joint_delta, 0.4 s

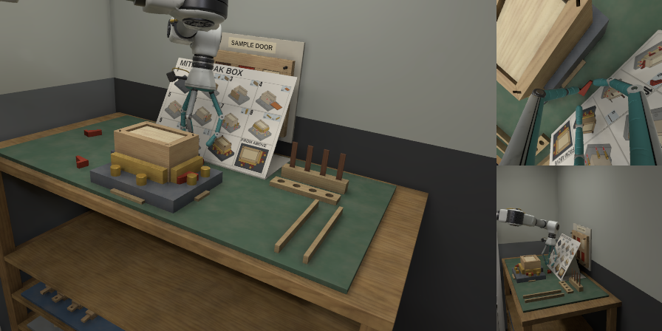R joints 50 85 -65 94 93 -85 37, 379 -607 85, -18 10 -98, 85 -48 -21, 45, tips 0 -7 199, 34 20 200, -35 20 199. Torso joints 471. Base. Camera -662 -537 456, 90 -20 -39, -19 -98 8

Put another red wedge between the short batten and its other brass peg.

R467485482483489550494500t500500500i500500499m500500500 B500500500
